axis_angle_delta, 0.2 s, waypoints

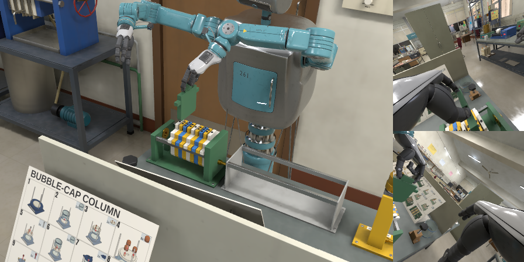R 560 -325 351, 42 23 -88, 77 42 48, 96, tips 15 -12 123, 21 106 124, 4 106 125. L 546 -58 324, 8 -38 -92, -100 -4 -6, 24, tips 17 -21 124, 15 -75 125, 7 -45 62. Base. Camera 1632 666 961, -72 -45 -53, -55 84 2

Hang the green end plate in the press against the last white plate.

right position: 0.0 0.0 0.0; rotation: 0.72 0.49 0.49 0.1; index: 0.0 0.0 0.0; middle: 0.0 0.0 0.0
left position: 0.2 -4.6 -1.5; rotation: -0.62 -0.78 0.08 0.4; gripper: 0.8; thumb: 0.2 -1.3 -0.3; index: 0.1 1.2 -0.2; middle: 0.0 0.0 0.0
base: 0.0 0.0 0.0
